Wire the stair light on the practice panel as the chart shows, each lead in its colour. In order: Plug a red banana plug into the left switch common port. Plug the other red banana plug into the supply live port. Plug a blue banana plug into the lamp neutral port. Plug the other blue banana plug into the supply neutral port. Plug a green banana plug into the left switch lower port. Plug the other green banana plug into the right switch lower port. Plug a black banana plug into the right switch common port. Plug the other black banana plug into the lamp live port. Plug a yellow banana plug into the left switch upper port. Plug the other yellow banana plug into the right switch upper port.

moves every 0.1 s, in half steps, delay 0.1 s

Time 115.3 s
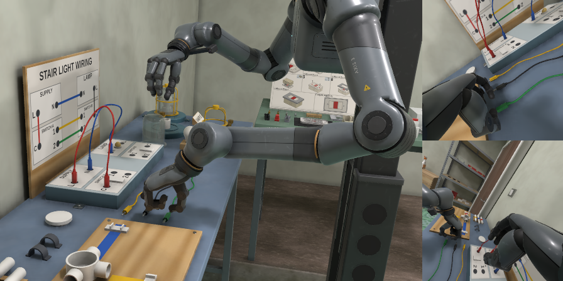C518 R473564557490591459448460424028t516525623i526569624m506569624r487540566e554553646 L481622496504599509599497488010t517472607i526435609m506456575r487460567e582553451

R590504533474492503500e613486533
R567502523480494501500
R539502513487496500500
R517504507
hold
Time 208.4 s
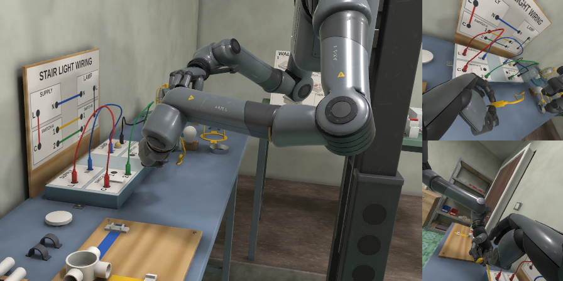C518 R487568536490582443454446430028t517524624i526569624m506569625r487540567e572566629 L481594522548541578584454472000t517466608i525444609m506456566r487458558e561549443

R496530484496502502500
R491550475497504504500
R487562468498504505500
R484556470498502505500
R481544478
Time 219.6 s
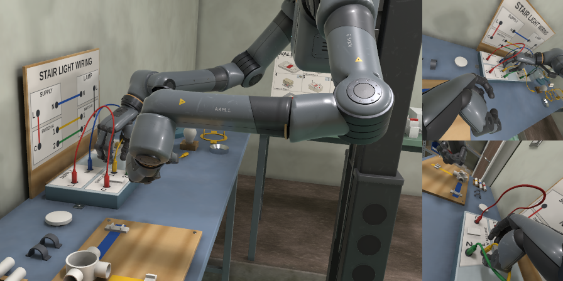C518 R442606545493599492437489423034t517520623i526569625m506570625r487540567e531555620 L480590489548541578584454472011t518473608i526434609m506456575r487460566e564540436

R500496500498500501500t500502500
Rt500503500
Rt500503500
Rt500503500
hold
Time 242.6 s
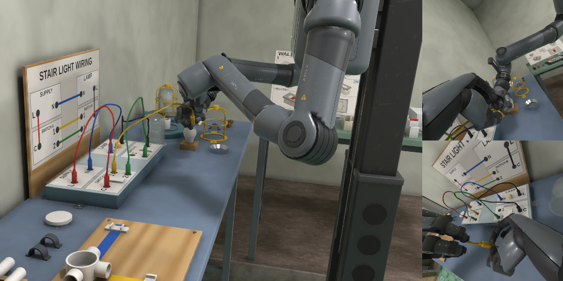C518 R491593589519540410411546502000t516534608i525555609m506545564r486543557e594556642 L494579580505584554521552417027t517475623i525432624m506431625r487459567e551564467

L488530516
L490522510
L494514506
L499506503
hold
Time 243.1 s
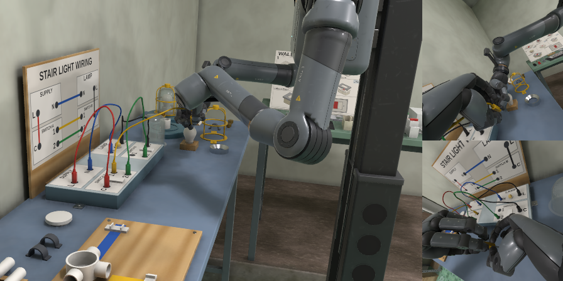C518 R491593589519540410411546502000t516534608i525555609m506545564r486543557e594556642 L492586584504584554521552417027t517475623i525432624m506431625r487459567e549565471

hold
L500500500
hold
hold
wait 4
Rt503508497
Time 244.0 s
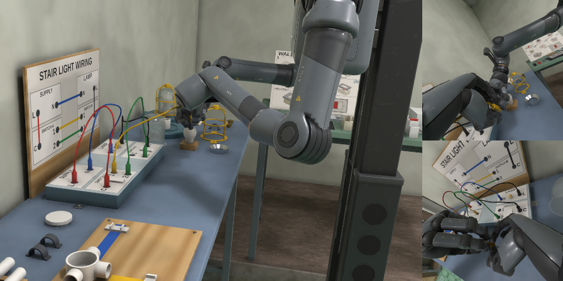C518 R491593589519540410411546502000t516534608i525555609m506545564r486543557e594556642 L492586584504584554521552417027t517475623i525432624m506431625r487459567e549565471

hold
hold
hold
hold
L500502500t500497500i500503500m500504500
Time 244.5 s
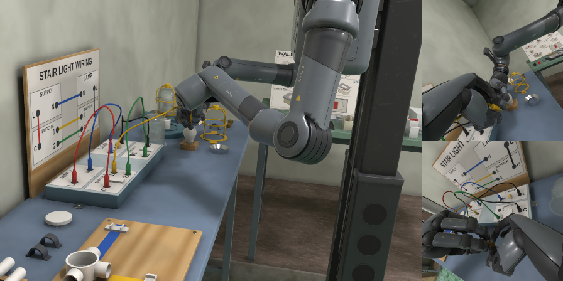C518 R491593589519540410411546502000t517534608i525555609m506545564r486543557e594556642 L492586584504584554521552417027t517475623i525432624m506431625r487459567e549565471

Lt500496500i500504500m500505500
L501502502t500496500i500504500m500505500
Lt500497500i500504500m500505500
L500500500t500497500i500504500m500505500
Lt500497500i500504500m500506500
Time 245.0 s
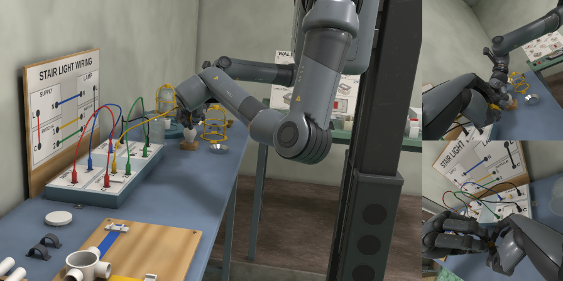C518 R491593589519540410411546502000t517534608i525555609m506545564r486543557e594556642 L492587585504584554521552417016t517471623i525437625m506438625r487459567e549565471

Lt500497500i500505500m500503499
Lt500497500i500505500m500500499
Lt500497500i500505500
Rt502506497i499494496 Lt500497500i500505500
Lt500497500i500505500
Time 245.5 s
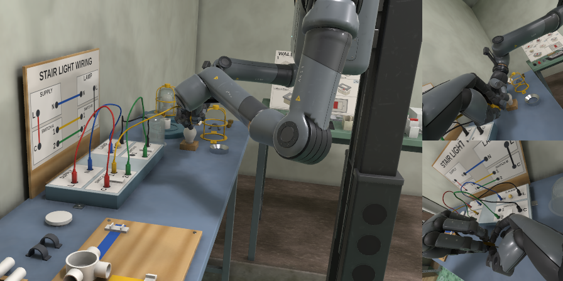C518 R491593589519540410411546502000t517534608i525555609m506545564r486543557e594556642 L492587584504584554521552417008t517466623i524444625m506439625r487459567e549565471

Lt500497500i499506500
Rt502504498i500495497 Lt500496500i500501499
Rt501502499i500498499 Lt500496499i500504498m500503499
Rt500499500i500501500 Lt501489496i499507497m500506498r500500497
Rt500499500 Lt502485495i499510497m500509497
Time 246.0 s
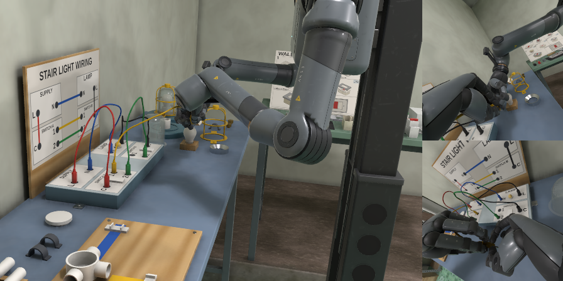C518 R491593589519540410411546502000t518533608i525555609m506545564r486543557e594556642 L492587584504584554521552417003t517463623i524448624m506440624r487459567e549565471

Rt500498500i500502500 Lt501488496i499507498m500507498r500500497
Rt500497500i500503500 Lr500500497
Rt500494500i501507500m500500502r500499502 Li500505498m500507497r500500497
Rt500494500i501508500m500499505r500499505 Lr500500497
Rt500497500m500498507r500499505
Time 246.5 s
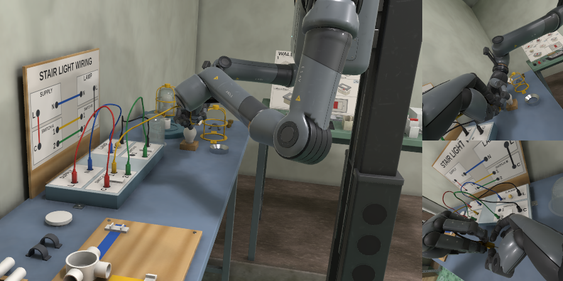C518 R491593589519540410411546502008t517528608i525561609m506545565r487542558e594556642 L492587584504584554521552417000t517462623i524451624m506441625r487459561e549565471

Rm500499507r500499506 Lr500499497
Rm500500505r500499505
R499502503m500500503r500499504
R498504505m500500502 Lr500499498
R500506513
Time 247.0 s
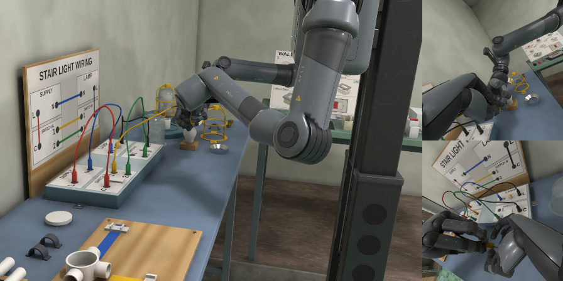C518 R491594590519540410411546502011t517527608i526565609m506544574r487540566e594556642 L492587584504584554521552417000t517462623i524451624m506441625r487458558e549565471

R501508522 L498500501
R506508537 L491500500496498500500
R511504551 L480502497491496500500
R520494571 L457502496485496501500e473500521
R527484585 L431504494476494502500
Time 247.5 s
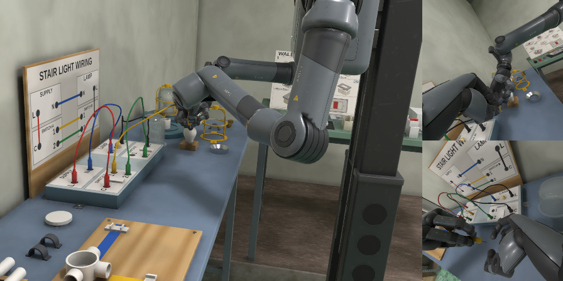C518 R493595599518540410411546502011t517527608i526565609m506544575r487540566e595554644 L489587584503587550523548415000t517462623i524451624m506441625r486457556e548565472

R529480589 L413506494469490501500
R528482582500498500500 L405506492467490502500t501488496i500506498
R521486561 L402506491467490502500t501486495i499507497m500508496
R514492538 L403508493466490500500t502485494i499508497m500509496
R507496517 L412512493467490502500t502484494
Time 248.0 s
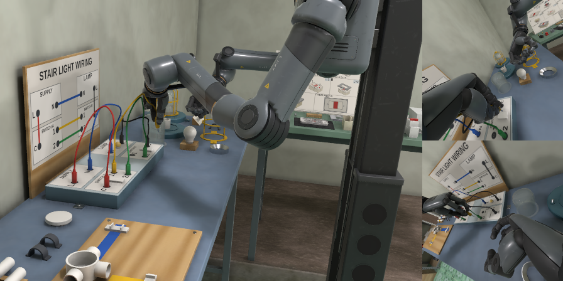C518 R500590620519540410411546502011t517527608i526565609m506544575r487540566e601548650 L464590581500597523530522407000t517462623i524451624m506441625r486457556e530561481

L422516494472490503500m500509496
L445532495480494501500
L471544497489498501500
L487548498
L497544499t501487495i499507497
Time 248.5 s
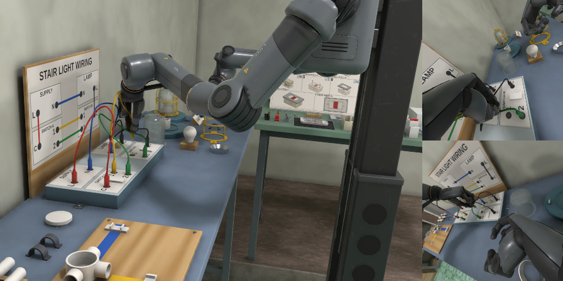C518 R500590621519540410411546501011t517527608i526565609m506544575r487540566e602547650 L449598579499600503534504406000t517461623i524451624m506441625r486457556e516555490

L502532499t501489496i500505497m500507497
L502516499i500505498
L500506500
hold
hold
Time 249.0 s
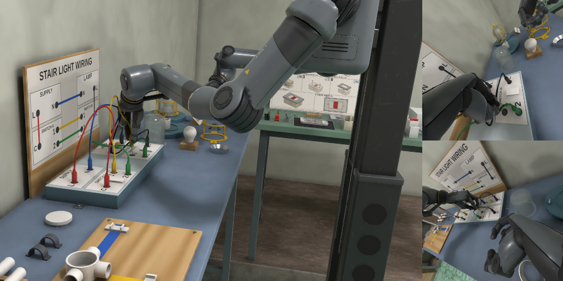C518 R500590621519540410411546501011t517527608i526565609m506544575r487540566e602547650 L449604579498600504534504406000t517461623i524451624m506441625r486457556e517556491

hold
L503504501496500505500
L506508503492500511500
L510510506492500515500
L509512504491500516500
L505514502492500511500
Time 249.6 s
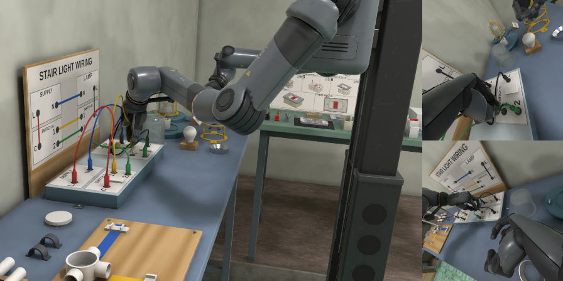C518 R500590621519540410411546501011t517527608i526565609m506544575r487540566e601547650 L450606580489599499534502406000t517461623i524451624m506441625r486457556e519557491

L501514502
R500500500 L500516500
L500516500
L500514500t501488496i499506498
L500512500t501486495i499507497m500508496
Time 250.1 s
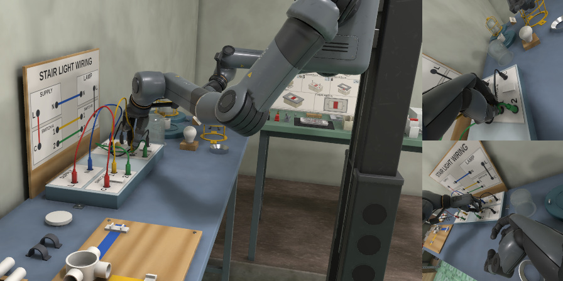C518 R500590621519540410411546501011t517527608i526565609m506544575r487540566e602547650 L450609580486599496534501406000t517461623i524451624m506441625r486457556e520557492

Lt502485494i499508496m500509496
Lt502484494
hold
hold
L499504498t502487495i500506498m500508497r500500501
L499502498t501497498i500496500m500501498r500501504
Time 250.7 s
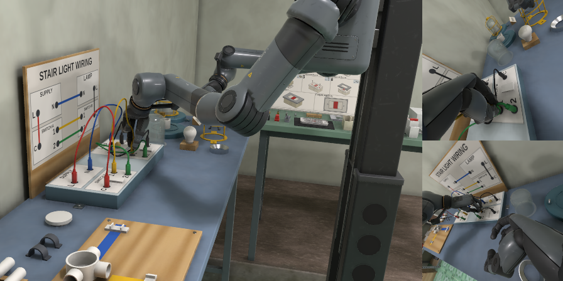C518 R500590621519540410411546501011t517527608i526565609m506544575r487540566e602547650 L450610580486599496534501406000t517461623i524451624m506441625r486457556e520558492

Lt500510501i501485501m500493500r500503507
L499500498502500499500t500514501i502481500m500491500r500501506
L497492495511500494500t499515501i502482500m500492500r500500506
L495484491519500490500t499511501i501491500m500496500r500500504
L494482492522500490500t500508500
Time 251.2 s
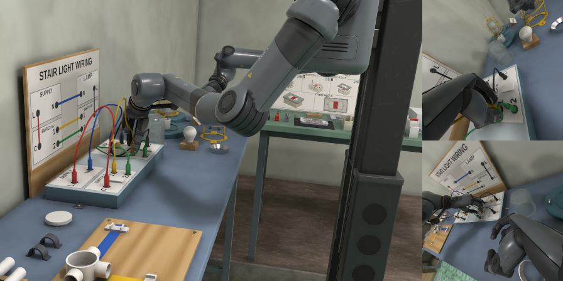C518 R500590621519540410411546501011t517527608i526565609m506544575r487540566e602547650 L450609580488599499534503406023t517473623i525433624m506432624r487459564e520558491

L494482492520500491500
L497490495512500493500t500501500
L499496498t500497500
Lt500495500
hold
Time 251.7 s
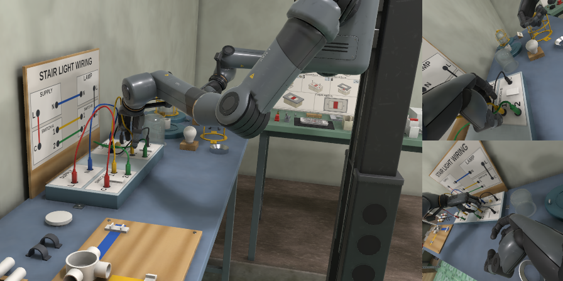C518 R500590621519540410411546501011t517527608i526565609m506544575r487540566e602547650 L449606579494599513535514407032t517479623i526430624m506431624r487460567e520557487

hold
Li500500501
Lt500498500i500502500m500503500
Lt500496500i500505500m500505500
Li499506500
Lt500496500m500505500
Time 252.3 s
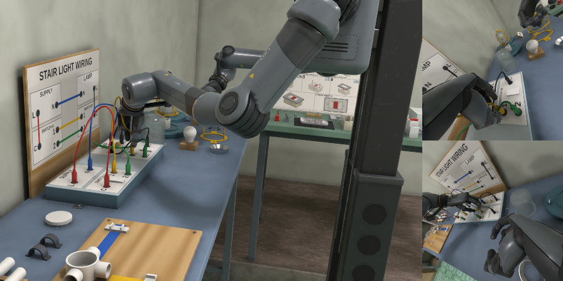C518 R500590621519540410411546501011t517527608i526565609m506544575r487540566e602547650 L449606579494599513535514407023t517473623i525433625m506434624r487460567e520557487

Lt500497500i500505500m500505500
Lt500497500i499506500m500505500
Lt500497500i499506500m500505500
Lt500496500i499506500m500505500
Lt500496500i499506500m500505500
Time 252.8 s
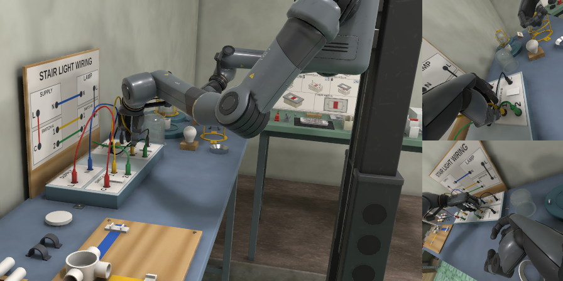C518 R500590621519540410411546501011t517527608i526565609m506544575r487540566e602547650 L449606579494599513535514407010t517468623i524442625m506441625r487460567e520557487

Lt500496500i499506500m500505500
Lt500496500i499507499m500505500
Lt500496500m500505500
Lt500495500m500505500
Lt500494500
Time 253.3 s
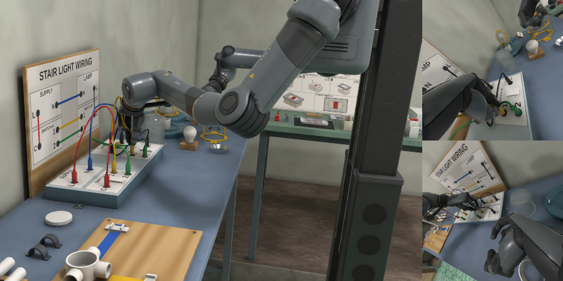C518 R500590621519540410411546501011t517527608i526565609m506544575r487540566e602547650 L449606579494599513535514407000t517464624i524449625m506449625r487460567e520557488

Lt500493500
L501500497t501490497i500506498m500504498
Lt502480492i499512495m500509495r500500497
L499500498t503477491i499514495m500509495
Lt502480492i499512495r500500497
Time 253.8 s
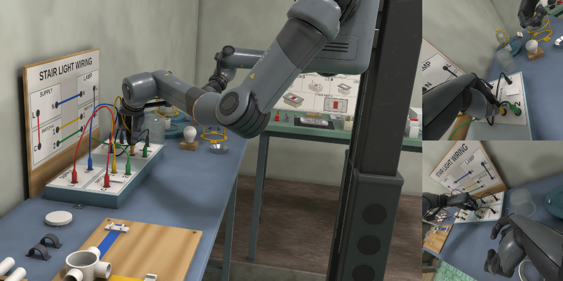C518 R500590621519540410411546501011t517527608i526565609m506544575r487540566e602547650 L449606579494599513535514407000t517460624i524450625m506454624r487460566e520557487

Lt502486495i499509497m500504498r500500497
Lt501492497i500504498m500501499r500500497
Lr500499498
Lt501491497i500506498m500503499
L499508498t501490497
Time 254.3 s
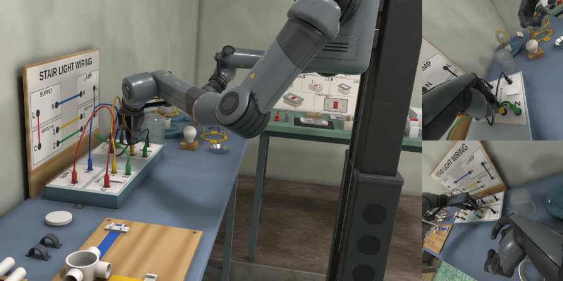C518 R500590621519540410411546501011t517527608i526565609m506544575r487540566e602547650 L449606579494599513535514407000t517459624i524450624m506454624r487459561e520557487

L501516497499500498500t502489496i499508497m500504498
L503522496t502488496m500504497
L503526496498500496500t502487495i499509497m500505497
L503532494496500497500t502486495
L503532494496502497500t502485494i499510496
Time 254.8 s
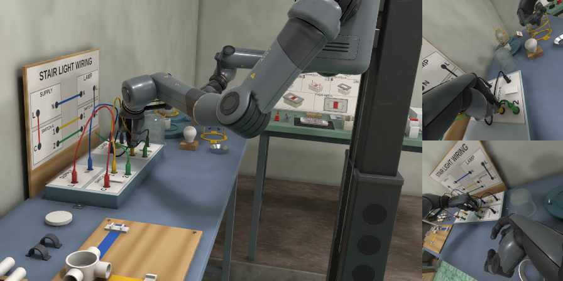C518 R501590621519540410411546501011t517527608i526565609m506544575r487540566e602547650 L449608578495599512535513407000t516459624i524451625m506454624r487459561e520557488

L504532491t502483494m500506497
L502532487t503482493i499510496m500506496
L501532488t503481493
L497532490t503480492i499511495m500507495
L497532495i499512495
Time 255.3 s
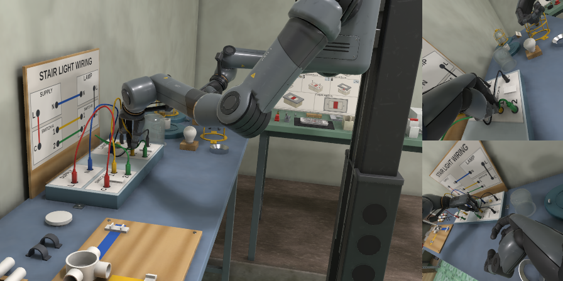C518 R501590621519540410411546502011t517527608i526565609m506544575r487540566e602547650 L450609578495599513534514407000t516459624i524451624m506455624r487459561e520557487

L497532495t503479491m500508495
R493502499 L500532496t503478490
L503532496t504477490i499513494r500500499
R495502503 L506532494t504476489m500509494
L509532491t504475489i499514494
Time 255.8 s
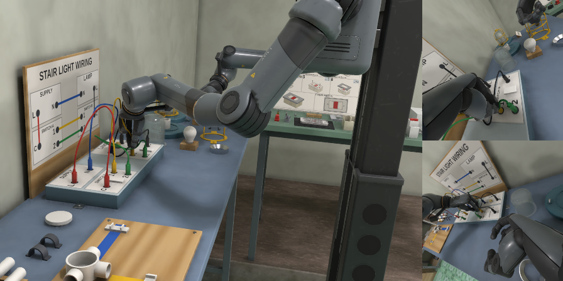C518 R501590621519540410411545501011t517527608i526565609m506544575r487540566e601547650 L449609579495599513534514407000t516459623i524452624m506455623r487459561e520557488

L507532492t504474488m500510494
L502532492t504474488i499516493
L501532493t504473487m500511493
Lt505472487i499516493r500499499
Lt505471486i499517492
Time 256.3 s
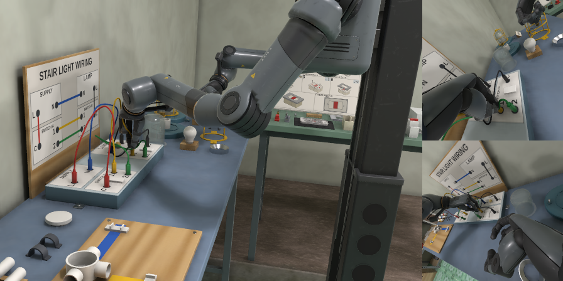C518 R501590621519540410411545501011t517527608i526565609m506544575r487540566e602547650 L450609578495599513534514407000t516458623i524451624m506455623r487459560e520557488

Lt505470485m500512492
Rt500499500i500502500
R496498500t500493500i501507500 L500524496496498497500t504479490i499510496m500504496r500501501
R497492499t500488501i501512500 L498514496497498499500t502503499i501490501m500485502r500502504
R502486499t500488502i501512502 L497506499500500500500t501524501i502475501m500470502r500502507
R504482500t500492502 L496500500t501529501i503471500m500474502r500500506
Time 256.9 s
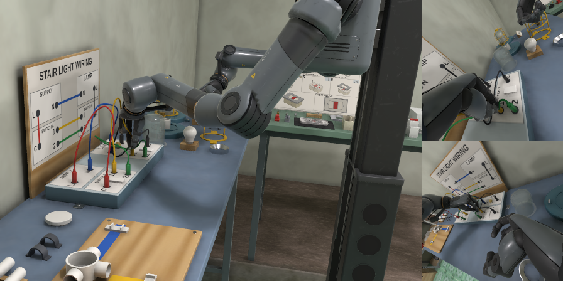C518 R501589621519540410411545502022t517520608i526573609m506544575r487540566e602547650 L450608578495599512534514407000t516458623i524450625m506452623r487459561e520558488

R504480500 L495496503t500527500i503471500m500480500r500500504
R506478499 L497492504t500511499i502482497m500490499
R509476500 L501476502t500501500i501490498m500495500
R511476499 L502454499
R508478498 L504434500i500498500
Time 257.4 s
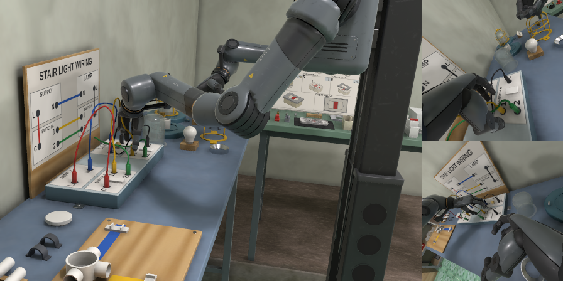C518 R502583621519540410411546502033t517512610i527580611m506544575r487540566e605545651 L449606579495599513534514407052t517487623i527416623m506422624r487460567e520557487

R507478496 L508420502i500501501e495498496
R506478499 L511408503i500504501e494496497
R507478501 L514402506i499506502e486490496
R507482501 L514414506i499506501
R506486499 L511436503
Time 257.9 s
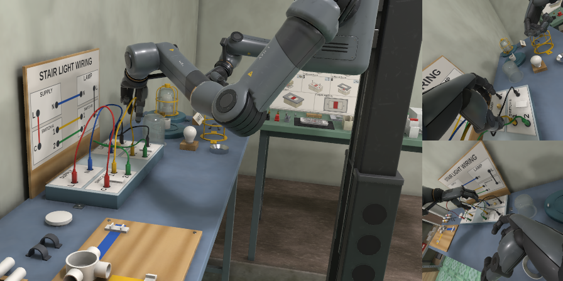C518 R504577620519540410411546502033t517512610i527580611m506544575r487540566e607543651 L451583579495599513534514407049t517485624i527418624m506421625r487460567e518556485

L505464502500500500500
R500498500
hold
hold
L500500500
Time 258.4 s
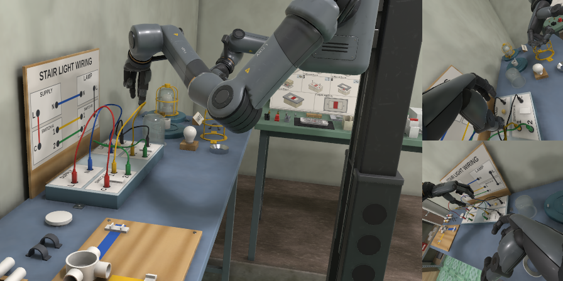C518 R505575620519540410411546501033t517512610i527580611m506544575r487540566e608542651 L452574580494599513534514407047t517485624i526422625m506421625r487460567e516554485

hold
L500494500
L500480500
L503460496
L510440485
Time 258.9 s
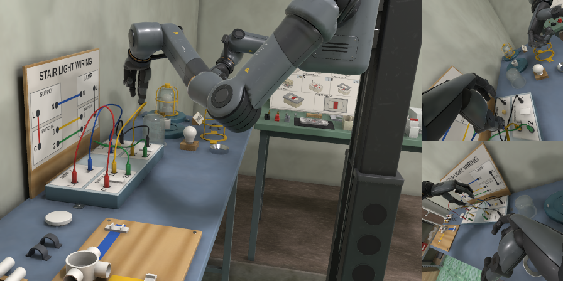C518 R505575620519540410411546501033t517512610i527580611m506544575r487540566e608542651 L452572580495599513534514407047t517485624i526422625m506421625r487460567e515554486

L522438470
L541458446
L558482426
L566494415
L566498412
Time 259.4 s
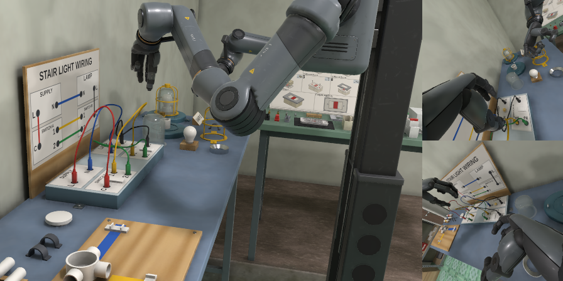C518 R505575620519540410411546501033t517512610i527580611m506544575r487540566e608542651 L461560569494599513534514407047t517485624i526422625m506421625r487460567e519554477

L566500412
L564502416e580506437
L559502423e578502447
L553500433e587524492
L536498453498502501500e590562583
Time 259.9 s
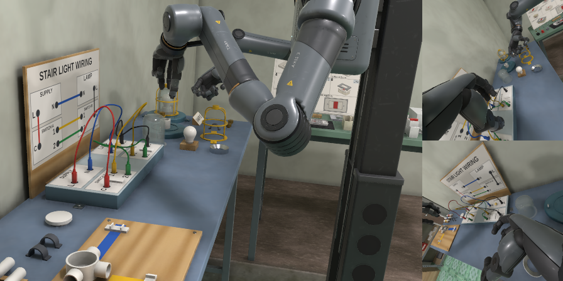C518 R505575620519540410411546501033t517512610i527580611m506544575r487540566e608542651 L478560546494599513534515407047t517485624i526422625m506421625r487460567e539557459

L520500473500500500500e581574661
R499502503 L512502484e565552681
L512502489e546522666
L509502491496500497500e523502603
Le506498540
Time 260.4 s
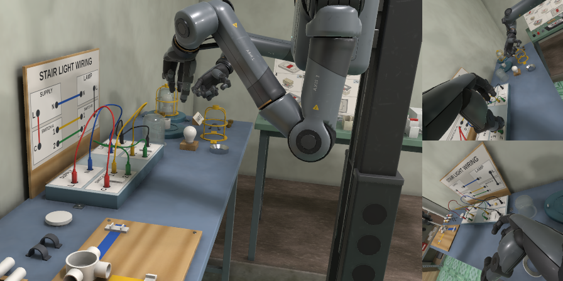C518 R505575620519540410411546501033t517512610i527580611m506544575r487540566e608542651 L484559538493599514535515407047t517485624i526422625m506421625r487460567e560570494

hold
hold
L501500502
hold
hold
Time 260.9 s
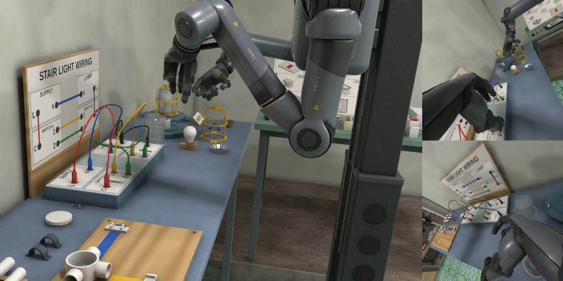C518 R505575620519540410411546501033t517512610i527580611m506544575r487540566e608542651 L485559537494599513535514407047t517485624i526422625m506421625r487460567e560569499

hold
hold
hold
hold
hold
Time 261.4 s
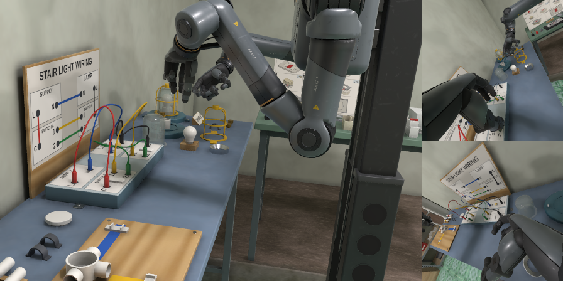C518 R505575620519540410411546501033t517512610i527580611m506544575r487540566e608542651 L485559537494599512535514407047t517485624i526422625m506421625r487460567e560569499

hold
hold
hold
hold
hold
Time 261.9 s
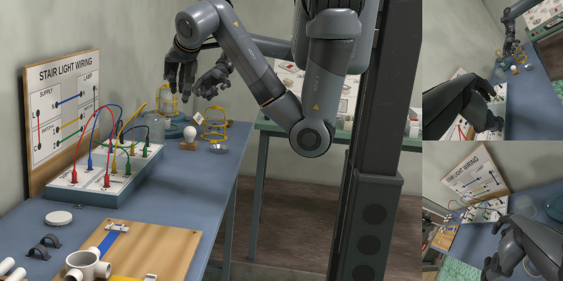C518 R505575620519540410411546501033t517512610i527580611m506544575r487540566e608542651 L485559537494599512535514407047t517485624i526422625m506421625r487460567e560569499

hold
hold
hold
hold
hold
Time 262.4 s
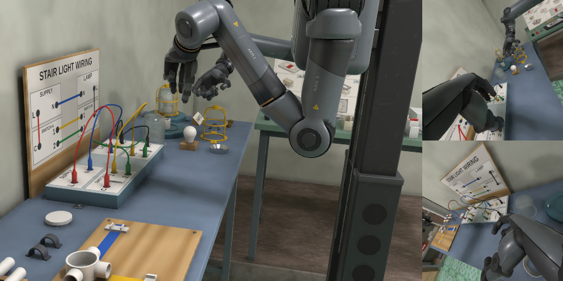C518 R505575620519540410411546501033t517512610i527580611m506544575r487540566e608542651 L485559537494599512535514407047t517485624i526422625m506421625r487460567e560569499

done
